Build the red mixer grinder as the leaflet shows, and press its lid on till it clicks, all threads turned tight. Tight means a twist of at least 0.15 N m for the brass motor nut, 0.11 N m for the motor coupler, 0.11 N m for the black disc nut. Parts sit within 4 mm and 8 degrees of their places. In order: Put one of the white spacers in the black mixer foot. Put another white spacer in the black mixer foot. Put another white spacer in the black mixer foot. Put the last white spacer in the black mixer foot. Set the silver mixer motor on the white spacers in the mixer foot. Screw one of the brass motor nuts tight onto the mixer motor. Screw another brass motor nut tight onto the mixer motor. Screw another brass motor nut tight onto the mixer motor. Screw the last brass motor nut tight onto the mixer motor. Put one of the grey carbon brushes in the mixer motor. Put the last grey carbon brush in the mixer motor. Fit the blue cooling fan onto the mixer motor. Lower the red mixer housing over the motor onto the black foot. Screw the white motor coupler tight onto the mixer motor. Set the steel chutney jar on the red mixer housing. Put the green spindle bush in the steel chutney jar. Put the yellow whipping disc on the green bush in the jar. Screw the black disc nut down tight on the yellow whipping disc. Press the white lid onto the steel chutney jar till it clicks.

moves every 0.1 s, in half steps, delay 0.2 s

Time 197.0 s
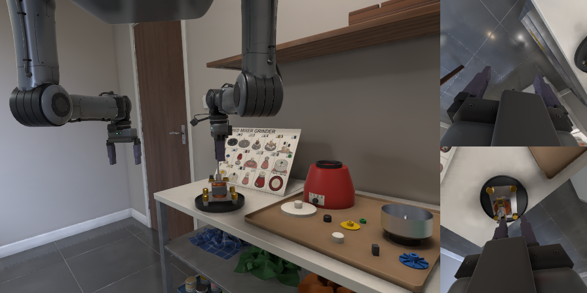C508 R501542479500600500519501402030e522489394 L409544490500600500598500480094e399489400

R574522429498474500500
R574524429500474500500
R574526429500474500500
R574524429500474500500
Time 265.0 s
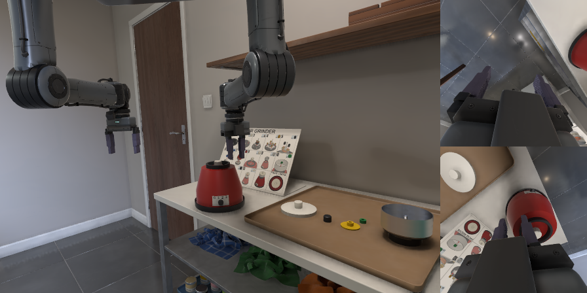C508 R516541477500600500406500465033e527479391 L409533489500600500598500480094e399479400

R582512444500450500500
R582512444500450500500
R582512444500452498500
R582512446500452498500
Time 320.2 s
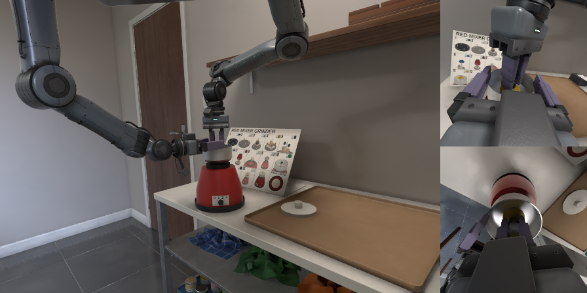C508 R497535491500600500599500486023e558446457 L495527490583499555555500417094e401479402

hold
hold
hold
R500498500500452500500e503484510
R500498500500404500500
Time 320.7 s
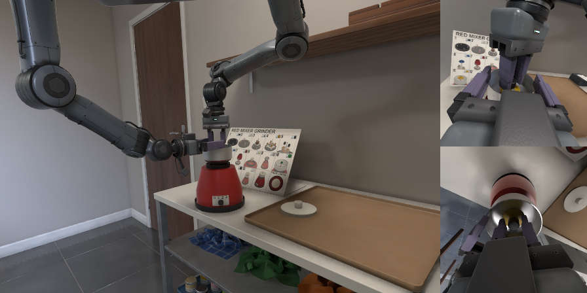C508 R497535491500600500599500484034e558446456 L495527490583499555555500417094e401479402

R500500502500386500500
R498502498500386500500
R498500500500386500500e501472520
R500500500500386500500
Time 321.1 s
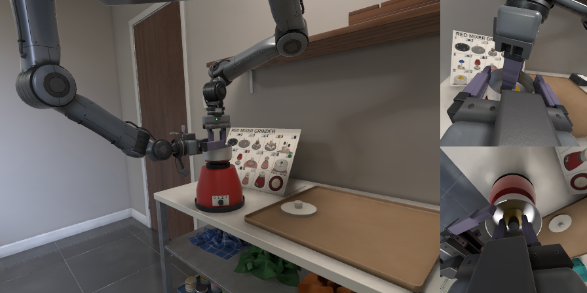C508 R497535491500600500591500541034e559442459 L495527490583499555555500417094e401479402

R500498500500386500500
R500500498500386500500
R500500500500386500500e495468522
R500500500500386500500
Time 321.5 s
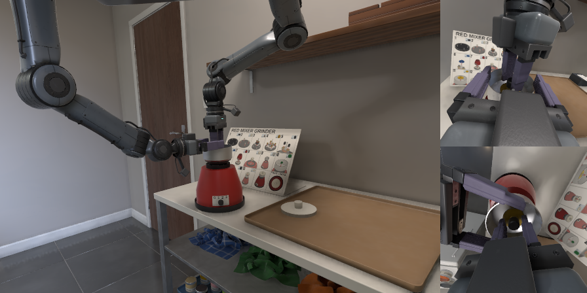C508 R497535491500600500528500596034e558437463 L495527490583499555555500417094e401479402

R500500500500386500500
R498500498498386500500
R498500500500386500500
R500500500500388500500e489466521
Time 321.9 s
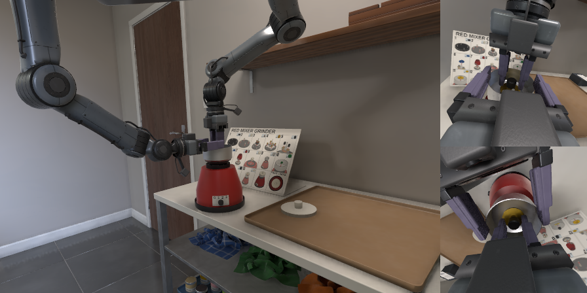C508 R497535491500600500445500583034e557430468 L495527490583499555555500417094e401479402

R502500500500388500500
R500498502500386500500
R500500498500386500500
R500500498500394500500e482466518
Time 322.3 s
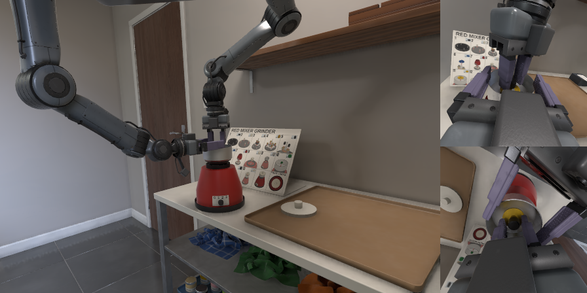C508 R497535491500600500401500513034e555424472 L495527490583499555555500417094e401479402

R500500500500434500500
R500500502500478500500
hold
R498500500500500500500
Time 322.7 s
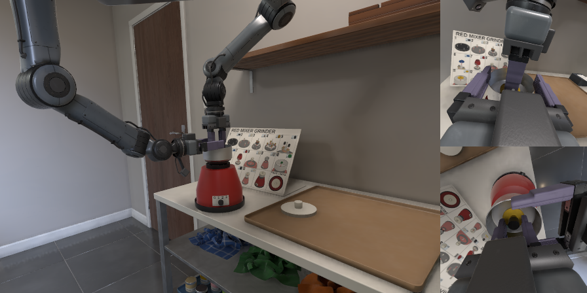C508 R497535491500600500417500444034e551417475 L495527490583499555555500417094e401479402

R500500500500500500485
R500500500
hold
hold
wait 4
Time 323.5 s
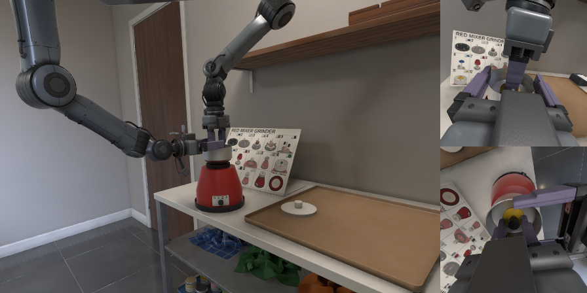C508 R497535491500600500418500443034e551417476 L495527490583499555555500417094e401479402

hold
hold
R500500500500508500495
R500500500500546500500
R500500500500586500500
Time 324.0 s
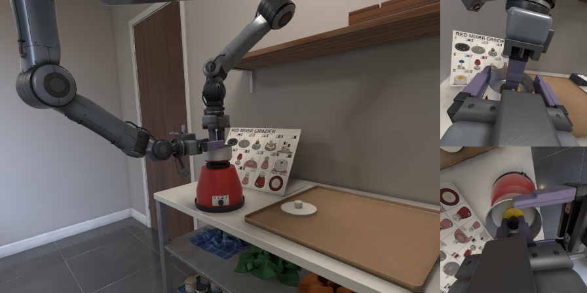C508 R497535491500600500418500443023e551417476 L495527490583499555555500417094e401479402

R500500500500604502500
R500500500500606502500
R500500500500608500500e512528483
R500500500500608500500
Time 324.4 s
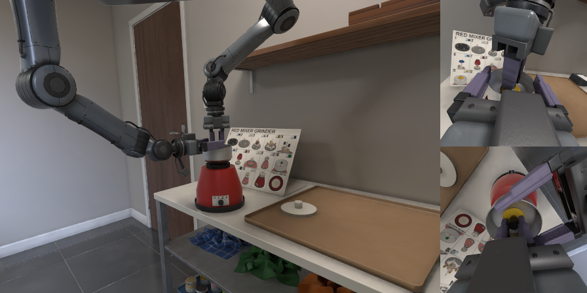C508 R497535491500600500400500494023e554422473 L495527490583499555555500417094e401479402

R500500500500608500500
R500500500500608500500
R500500500500608500500e508524485
R500500500500606500500
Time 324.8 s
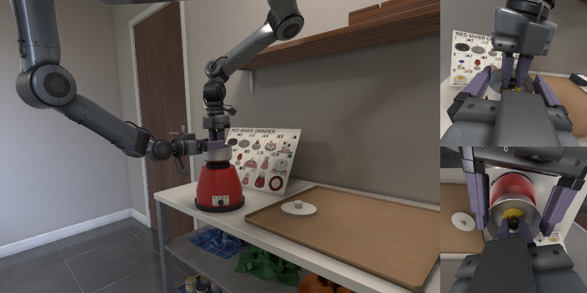C508 R497535491500600500427500569023e557429469 L495527490583499555555500417094e401479402

R500500500500606500500
R500500500500608500500
R500500500500608500500
R500500500500608500500e502520484
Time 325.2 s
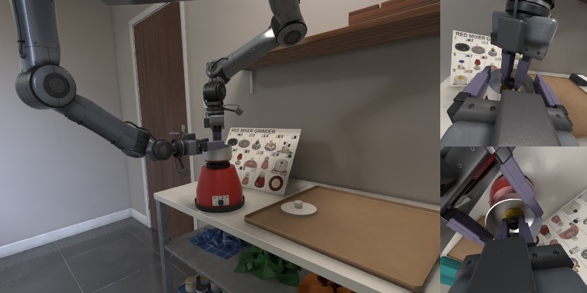C508 R497535491500600500500500600023e558435465 L495527490583499555555500417094e401479402

R500500500500608500500
R500500500500608500500
R500500500500608500500
R500500500500608500500
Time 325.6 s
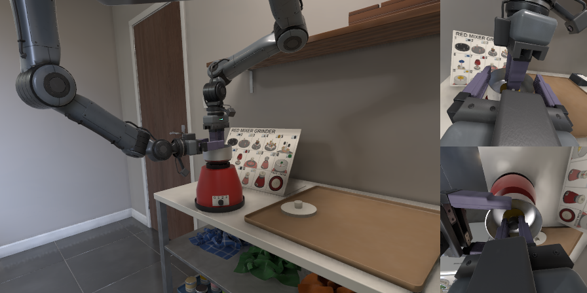C508 R497535491500600500573500568023e559440461 L495527490583499555555500417094e401479402

R500500500500608500500e498518486
R500500500500600500511
R500500500500562500500
R500500500500522500500
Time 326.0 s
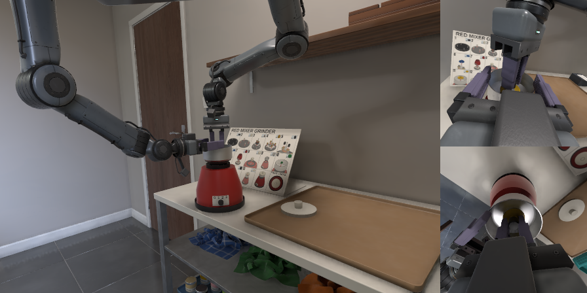C508 R497535491500600500600500492023e558445457 L495527490583499555555500417094e401479402

hold
hold
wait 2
R500500500500454500500
R500500500500408500500
